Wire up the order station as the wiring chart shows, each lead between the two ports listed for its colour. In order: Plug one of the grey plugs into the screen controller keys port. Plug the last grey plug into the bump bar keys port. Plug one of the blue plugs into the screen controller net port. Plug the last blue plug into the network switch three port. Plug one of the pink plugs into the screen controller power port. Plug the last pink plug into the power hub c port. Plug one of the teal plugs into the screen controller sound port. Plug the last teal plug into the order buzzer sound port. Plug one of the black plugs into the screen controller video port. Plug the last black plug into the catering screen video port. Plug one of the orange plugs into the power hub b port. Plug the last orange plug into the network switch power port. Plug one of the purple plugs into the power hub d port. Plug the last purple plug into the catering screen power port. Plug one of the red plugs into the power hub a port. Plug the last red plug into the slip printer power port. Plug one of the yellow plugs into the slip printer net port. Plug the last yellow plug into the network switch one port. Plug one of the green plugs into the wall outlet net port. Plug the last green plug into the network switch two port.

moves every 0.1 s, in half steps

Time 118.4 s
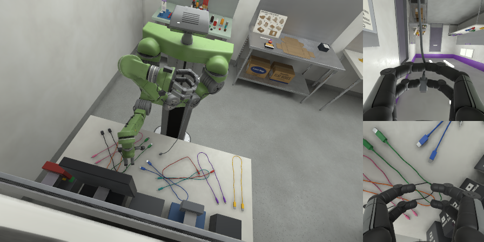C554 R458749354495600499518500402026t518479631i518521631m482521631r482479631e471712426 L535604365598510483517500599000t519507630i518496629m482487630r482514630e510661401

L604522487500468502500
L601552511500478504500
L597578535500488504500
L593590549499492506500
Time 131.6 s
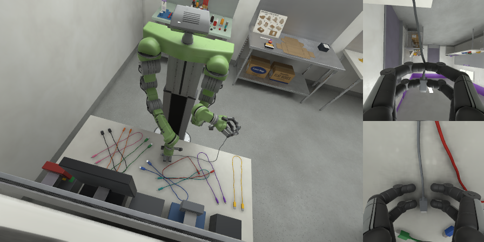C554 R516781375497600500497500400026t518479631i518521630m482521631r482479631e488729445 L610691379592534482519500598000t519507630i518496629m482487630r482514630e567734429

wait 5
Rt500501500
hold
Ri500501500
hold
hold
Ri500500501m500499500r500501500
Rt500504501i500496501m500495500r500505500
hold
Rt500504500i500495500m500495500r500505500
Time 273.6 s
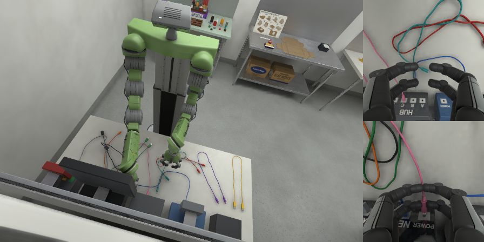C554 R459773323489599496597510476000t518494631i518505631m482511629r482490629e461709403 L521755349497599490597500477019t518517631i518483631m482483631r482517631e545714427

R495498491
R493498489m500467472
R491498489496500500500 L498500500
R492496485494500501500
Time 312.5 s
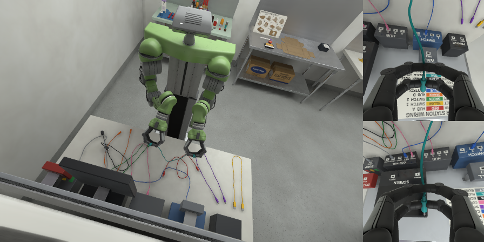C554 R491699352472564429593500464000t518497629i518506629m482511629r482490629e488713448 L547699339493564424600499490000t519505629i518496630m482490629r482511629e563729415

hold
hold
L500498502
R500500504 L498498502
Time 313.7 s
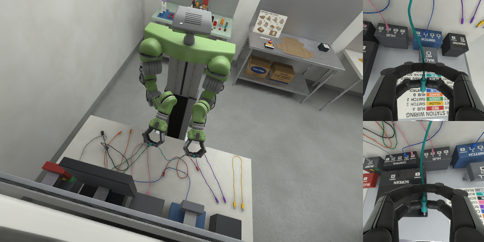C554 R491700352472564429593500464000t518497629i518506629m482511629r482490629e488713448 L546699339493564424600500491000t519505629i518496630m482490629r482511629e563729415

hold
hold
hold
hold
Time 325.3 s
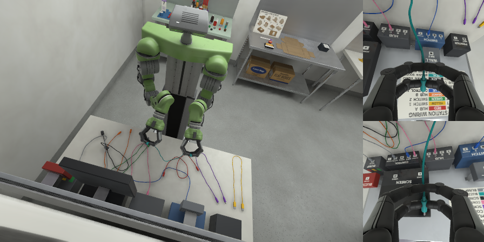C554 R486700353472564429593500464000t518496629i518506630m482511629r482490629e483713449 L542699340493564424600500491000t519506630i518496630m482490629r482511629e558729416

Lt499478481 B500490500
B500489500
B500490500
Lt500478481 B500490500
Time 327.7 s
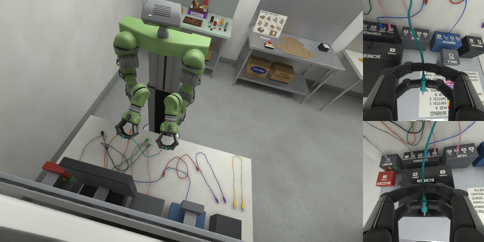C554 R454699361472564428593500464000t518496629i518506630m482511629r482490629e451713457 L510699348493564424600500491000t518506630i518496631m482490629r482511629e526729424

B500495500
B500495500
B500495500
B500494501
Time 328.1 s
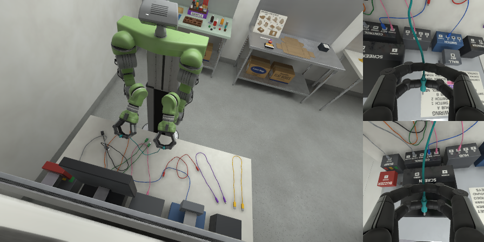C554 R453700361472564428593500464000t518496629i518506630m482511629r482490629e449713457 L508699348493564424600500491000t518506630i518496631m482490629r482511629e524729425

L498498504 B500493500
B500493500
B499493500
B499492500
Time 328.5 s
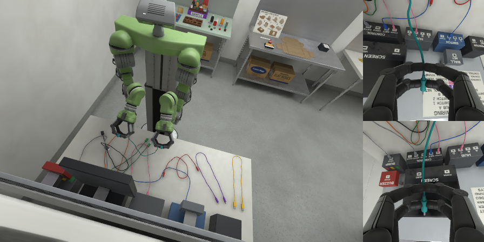C554 R449700362472564428593500464000t518496629i518506630m482511629r482490629e446713458 L505699349493564424600499491000t518506630i518496631m482490629r482511629e521729425

B500491500
B501491500
B500491500
B500491500
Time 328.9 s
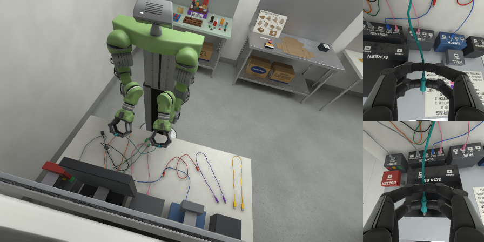C554 R446700363472564428593500464000t518496629i518506630m482511629r482490629e443713459 L501699350493564424600500491000t518506630i518496631m482490629r482511629e518729426

B500490500
B500490500
B500489500
B500489500
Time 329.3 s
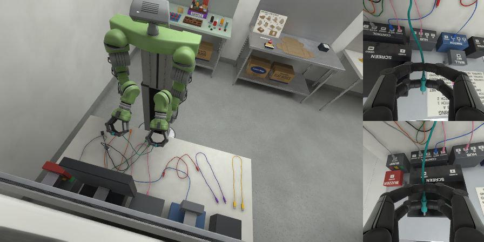C554 R442700364472564428593500464000t518496629i518506630m482511629r482490629e438713460 L497699351493564424600500491000t518506630i518496631m482490629r482511629e514729427

B500489500
B500489500
B500489500
B500489500
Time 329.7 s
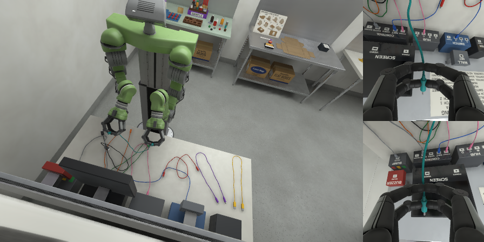C554 R437700365472564428593500464000t518496629i518506630m482511629r482490629e434713461 L492699352493564424600500491000t518506630i518496631m482490629r482511629e509729428

B500489500
B500488500
B500488500
B500489500
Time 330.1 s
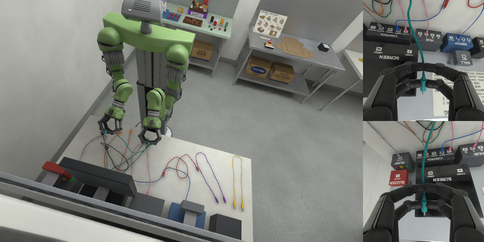C554 R432700366472564428593500464000t518496629i518506630m482511629r482490629e429713462 L488699353493564424600500491000t518506630i518496631m482490629r482511629e504729430

B500489500
B500489500
B500489500
B500490500
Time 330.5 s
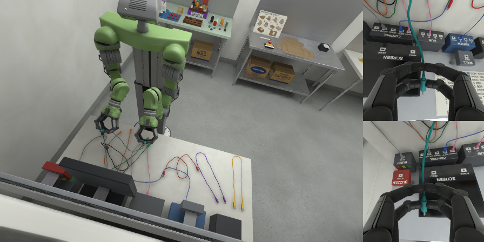C554 R428700367472564428593500464000t518496629i518506630m482511629r482490629e425713463 L483699354493564424600500491000t518506630i518496631m482490629r482511629e500729431

B500490500
B500490500
B500490500
B500491500
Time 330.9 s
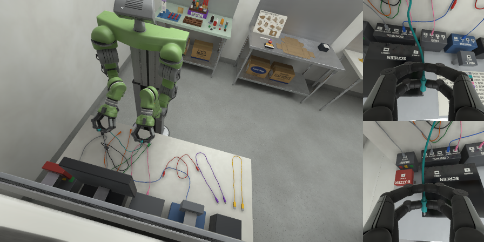C554 R424700368472564428593500464000t518496629i518506630m482511629r482490629e420713464 L479699355493564424600500491000t518506630i518496631m482490629r482511629e496729432

B500491500
B500492500
B500492501
B500492500
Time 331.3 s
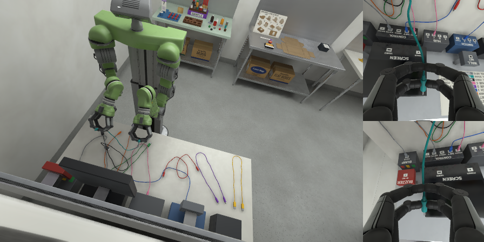C554 R420700369472564428593500464000t518496629i518506630m482511629r482490629e417713465 L476699356493564424600499491000t518506630i518496631m482490629r482511629e492729432

B500493500
B500494500
B500494500
B500494500
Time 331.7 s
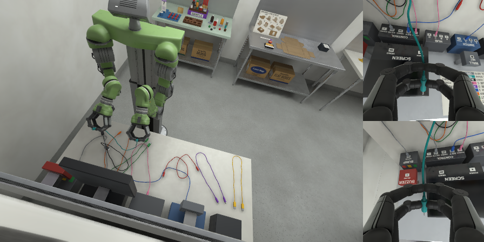C554 R418700370472564428593500464000t518496629i518506630m482511629r482490629e414713466 L473699357493564424600500491000t518506630i518496631m482490629r482511629e489729433

B500495500
B500496500
B500497500
B500497500
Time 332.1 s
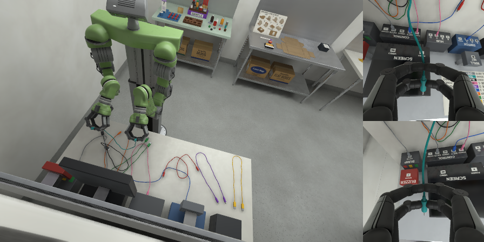C554 R416700370472564428593500464000t518496629i518506630m482511629r482490629e412713466 L471699357493564424600499491000t518506630i518496631m482490629r482511629e488729434

hold
B500498500
hold
B500497500
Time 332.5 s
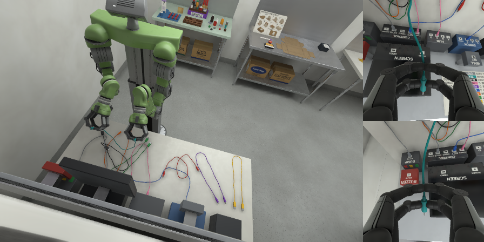C554 R415700370472564428593500464000t518496629i518506630m482511629r482490629e412713466 L470699357493564424600500491000t518506630i518496631m482490629r482511629e487729434

B500489500
B500474500
B500461500
B500455500
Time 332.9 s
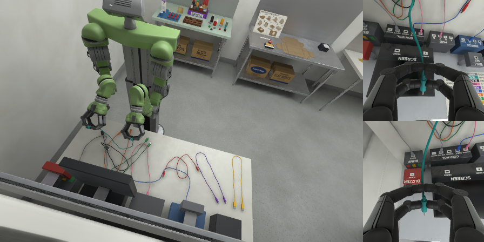C554 R408700372472564429593501464000t518496629i518506630m482511629r482490629e402714468 L463700359493565424600500491000t518506630i518496631m482490629r482511629e478729436

B500460500
B499473500
hold
hold
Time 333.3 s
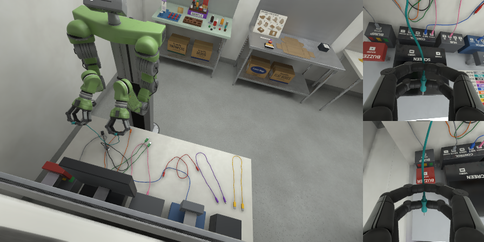C554 R391700376473564428593499464000t518496629i518506630m482511629r482490629e391713471 L446699363494564424600498491000t518506630i518496631m482490629r482511629e466729439

hold
hold
hold
hold
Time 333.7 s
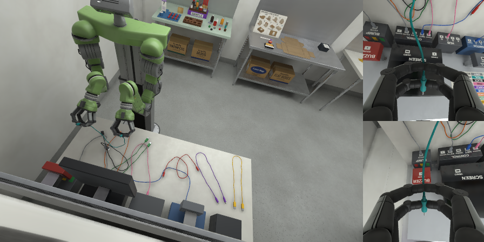C554 R396699375472564428593501464000t518496629i518506630m482511629r482490629e392713471 L452700362493564424600500491000t518506630i518496631m482490629r482511629e467729439

hold
hold
hold
hold
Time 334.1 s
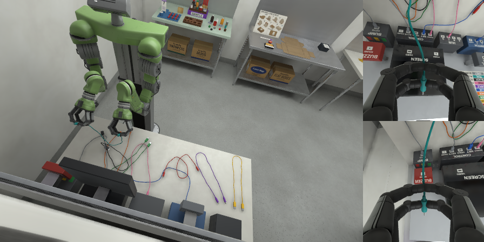C554 R394700376472564428593500464000t518496629i518506630m482511629r482490629e391713471 L450699363493564424600499491000t518506630i518496631m482490629r482511629e466729439

hold
hold
hold
hold
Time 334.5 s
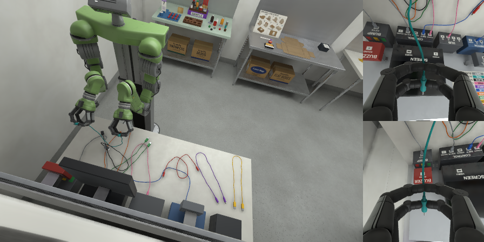C554 R395700376472564428593500464000t518496629i518506630m482511629r482490629e391713471 L450699362493564424600499491000t518506630i518496631m482490629r482511629e467729439

hold
hold
hold
hold
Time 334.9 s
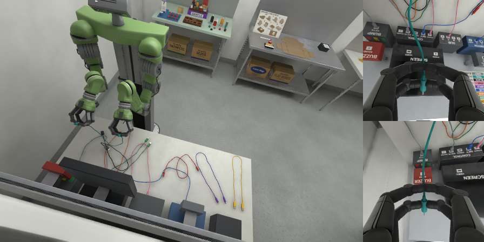C554 R395700376472564428593500464000t518496629i518506630m482511629r482490629e391713471 L450699362493564424600500491000t518506630i518496631m482490629r482511629e467729439

hold
hold
hold
hold
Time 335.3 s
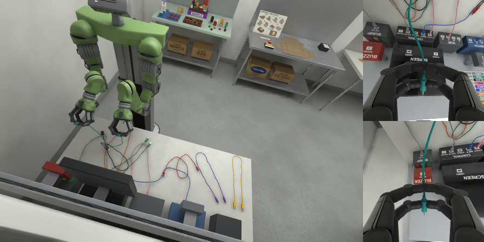C554 R395700376472564428593500464000t518496629i518506630m482511629r482490629e391713471 L450699362493564424600500491000t518506630i518496631m482490629r482511629e467729439

hold
hold
hold
hold
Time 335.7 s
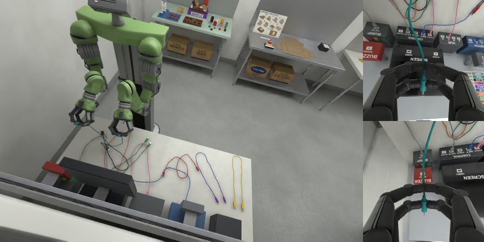C554 R395700376472564428593500464000t518496630i518506630m482511629r482490629e391713471 L450699362493564424600500491000t518506630i518495631m482490629r482511629e467729439

hold
hold
hold
hold
hold
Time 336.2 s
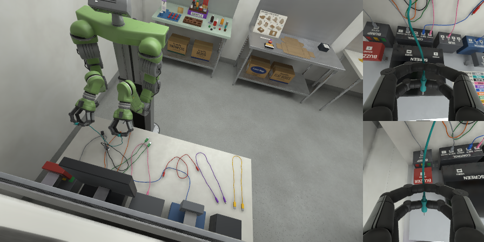C554 R395700376472564428593500464000t518496630i518506630m482511629r482490629e391713471 L450699362493564424600500491000t518506630i518496631m482490629r482511629e467729439

hold
hold
R498504502502500498500 L492512499504500498500
R494510503504498498500e499502494 L482532496510502497500
R488518503510498497500e497506490 L467562490519502496500
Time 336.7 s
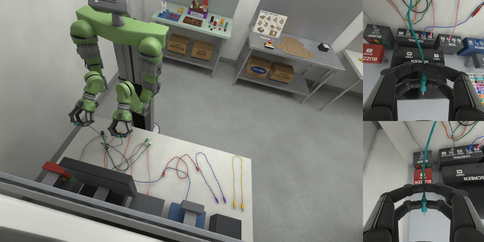C554 R394701376473565429593500464000t518496630i518507630m482511629r482490629e391714471 L448703362494567426600499490000t518506630i518496631m482490629r482511629e466730439

R484528502517498494500i500467468e494504485 L455586485527504495500e494506499
R478540502521496490500 L446602480531504491500e486504496
R472550501525496491500 L444610480533504492500e483504490
R470556503529494491500 L442614481535504490500e478506481
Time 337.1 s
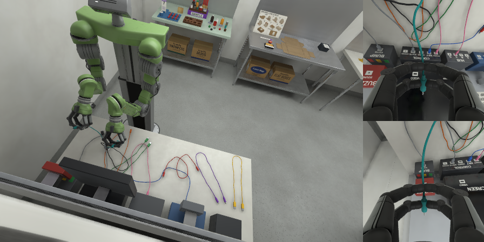C554 R390709376478576439594500467000t518496630i518507630m482511629r482490629e389714468 L438724358496582443599496488000t518506630i518496631m482490629r482511629e463731438

R470556503529494489500 L442612479535504490500
R470558503529494489500 L442612479533504492500
R468556502531494489500 L442612479533506492500
R470558503531494491500 L442614477533506490500
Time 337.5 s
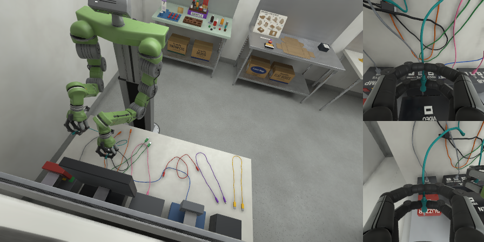C554 R383722376487589457596500471000t518496630i518507630m482511629r482490629e386712465 L426749354502594466598492483000t518506630i518496631m482490629r482511629e458731432

R470556501529496491500 L444608476533504490500
R470556501529496491500 L453588467527502493500
R472552503529496491500 L465564456521502496500
R477546504525496495500 L477542449514502498500
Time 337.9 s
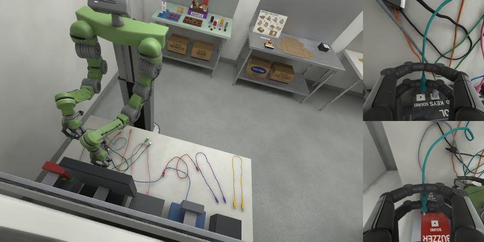C554 R377735377494597478597500474000t518496630i518507630m482511629r482490629e382709459 L416769347508599486597489479000t518506630i518496631m482490629r482511629e450724420

R482536502519496496500e490482483 L487526450508502499500
R488524503512498497500 L494514463504500500500
R494512503506498499500 L496506477502500502500
L499500490
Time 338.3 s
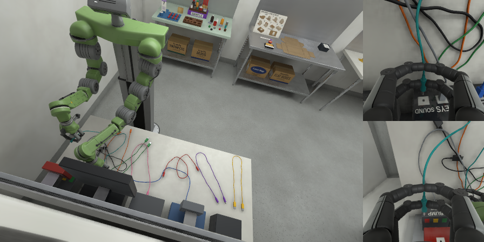C554 R374741377497599488597500476000t518496630i518507630m482511629r482490629e381706457 L413773339509599492597489478000t518506630i518496631m482490629r482511629e446715411

R500500502500500500500
hold
hold
hold
hold
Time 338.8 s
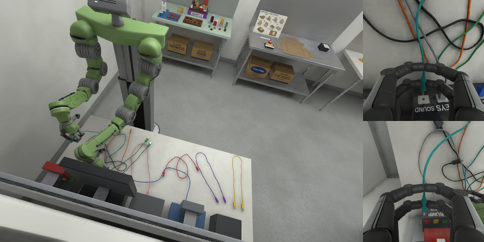C554 R374741377497599488597500476000t518496630i518507630m482511629r482490629e381707457 L413773338509599492597490478000t518506630i518496631m482490629r482511629e446715411

L502498502
R500496502
hold
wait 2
L502498500
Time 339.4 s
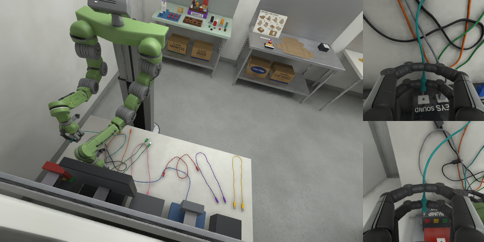C554 R374741377497599488597500476000t518496630i518507630m482511629r482490629e381706456 L413773338508599492597490478000t518506630i518496631m482490629r482511629e447715411

L500498496
L501498490
L502498486500500498500
L500498486
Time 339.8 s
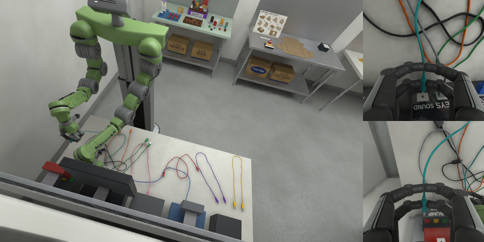C554 R374741377497599488597500476000t518496630i518507630m482511629r482490629e381706456 L413773336509599492597489478000t518506630i518496631m482490629r482511629e446712409

L499498490
L499498490
L499496490r500468473
L500496486496500502500m500532473
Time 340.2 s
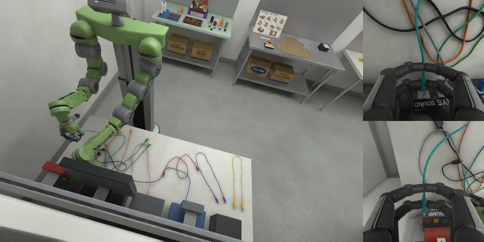C554 R373741377497599488597500476000t518496630i518507630m482511629r482490629e381706456 L412773334510599492597489478000t518506630i518495631m482490629r482510629e445709406

L500498482494500503500
L498496478494502503500
R502500500 L498496480
L496494477496502502500
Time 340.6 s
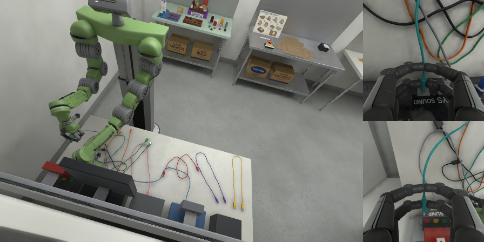C554 R374740377497599488597500476000t518496630i518507630m482511629r482490629e381706456 L412774332508599489597489479000t518506630i518495631m482490629r482510629e444707405

L497494473
L497494473
L497494473
hold
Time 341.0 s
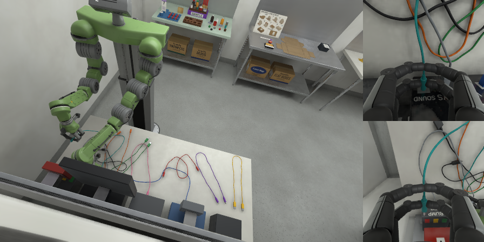C554 R374740378497599488597500476000t518496630i518507630m482511629r482490629e381706456 L412773330508599488597489479000t518506630i518495631m482490629r482511629e444704404

hold
L501496490
L502496498
L502496500500500500500
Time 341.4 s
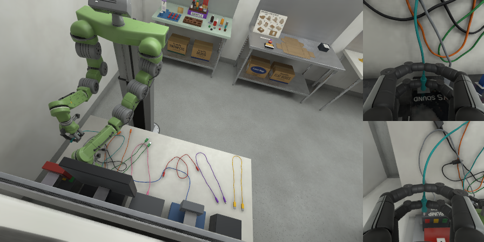C554 R374741377497599488597500476000t518496630i518507630m482511629r482490629e381706456 L412773330508599488597489478000t518506630i518495631m482490629r482511629e444707405

hold
hold
Li500532467m500531473
Lt500485488i500524478m500524482r500475482
